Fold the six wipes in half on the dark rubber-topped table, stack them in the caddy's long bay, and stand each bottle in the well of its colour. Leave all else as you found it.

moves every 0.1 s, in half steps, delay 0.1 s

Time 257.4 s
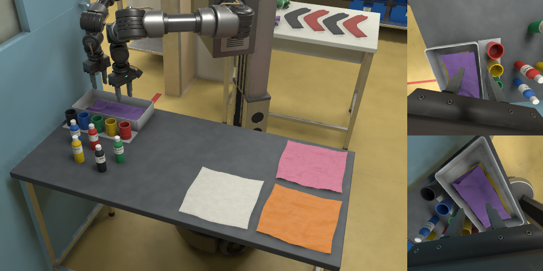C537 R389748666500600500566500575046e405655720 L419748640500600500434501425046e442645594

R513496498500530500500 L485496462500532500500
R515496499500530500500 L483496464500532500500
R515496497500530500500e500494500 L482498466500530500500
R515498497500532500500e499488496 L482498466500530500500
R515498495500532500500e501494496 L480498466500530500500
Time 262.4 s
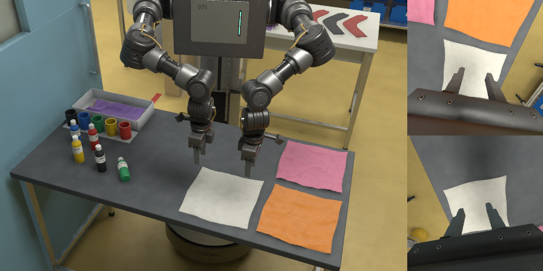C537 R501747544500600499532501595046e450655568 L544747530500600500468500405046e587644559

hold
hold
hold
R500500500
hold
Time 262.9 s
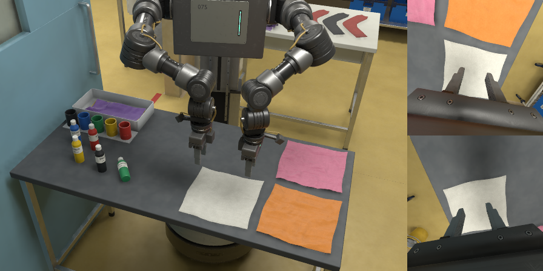C537 R501747545500600499532501595046e450655568 L543747530500600500467500405046e587644559

hold
hold
R500508500 L500508500
R500516500 L500518500
R500530500 L500532500
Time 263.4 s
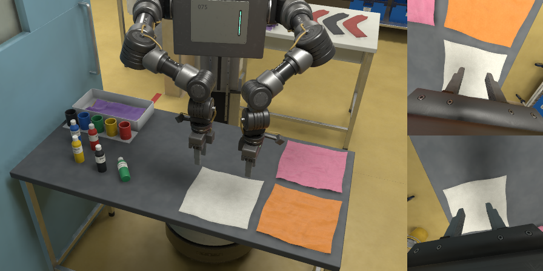C537 R501749545500600499532501595046e450656568 L543749530500600500468500405046e587646558

R500540498 L500540500
R498548498 L500546500
R498548500 L500546500
R498546500 L500546500
R500548500 L500548500
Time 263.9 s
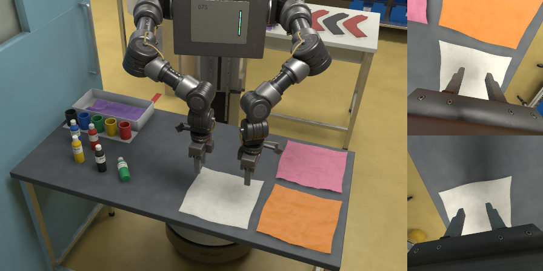C537 R500759544500600500532500595046e452662569 L543759530500600500467500405046e585652558

R500548500 L500548502
R500548500 L498548500
R500546500 L498546500
R500546500 L500546500500498500500e495546505
R498548500 L500546500
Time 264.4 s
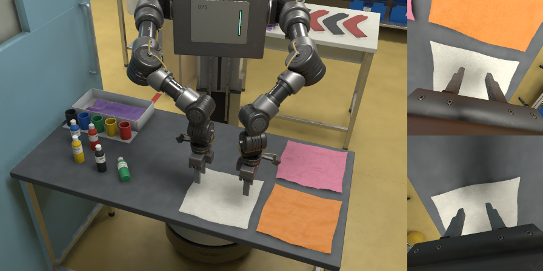C537 R500771544500600500532500595046e454670570 L543770530500600500468500405046e582662559

R500546498 L500548500
R500546500 L500548500
R500544500 L500546500
R498538502 L500536500
R500526498 L498524500
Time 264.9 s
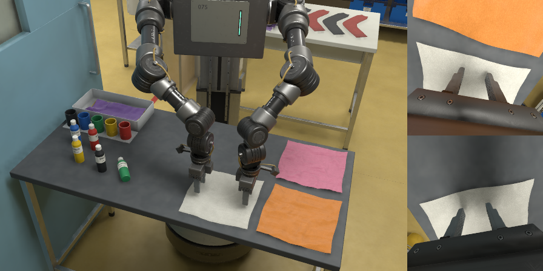C537 R500782544500600500532500595046e457679572 L543782530500600501468501405046e580672560

L500512500
hold
hold
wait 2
R500502502 L500500500
R500504502 L500504500
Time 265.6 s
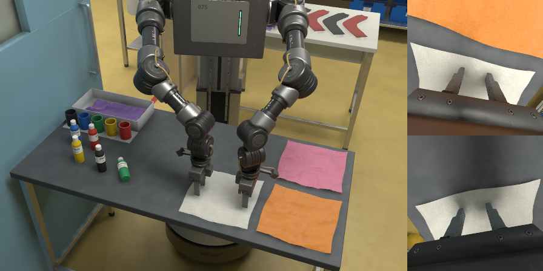C537 R500785544500600499532501595046e458681573 L543785530500600500468500405046e579675561

R500506500 L500506502
R500506500 L500508502
R500508500 L500506500
R500508500 L500506500
R500508500 L500508500
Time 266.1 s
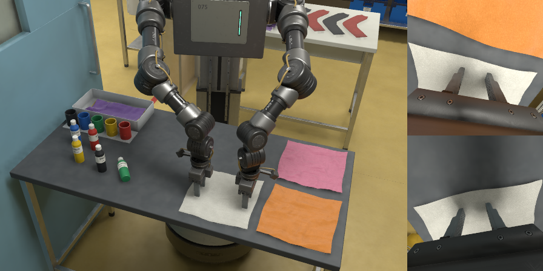C537 R500786544500600499532501595046e459682573 L543786530500600500468500405046e578676561

hold
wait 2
R500508500500500500494 L500508500500500500494
hold
L500506500
hold
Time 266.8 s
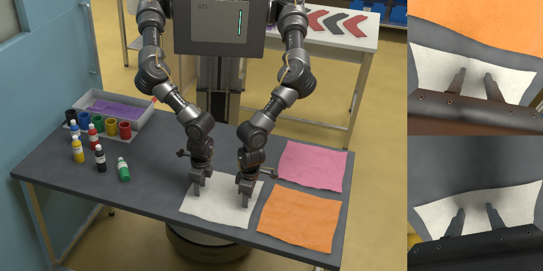C537 R500786544500600500532500595046e459682573 L543786530500600500468500405041e578676561

R500506500
hold
hold
L500508498
R498508498500500500496 L500508498500500500496
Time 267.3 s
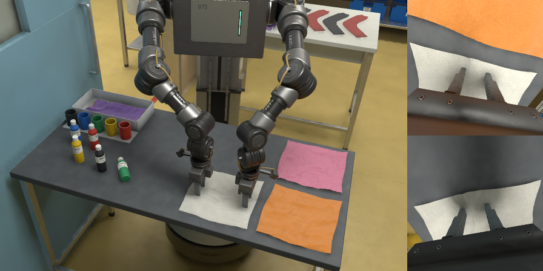C537 R500786544500600500532500595040e459682573 L543786530500600500468500405041e578676561

hold
hold
hold
R498508498500500500495 L500506498500500500495
hold
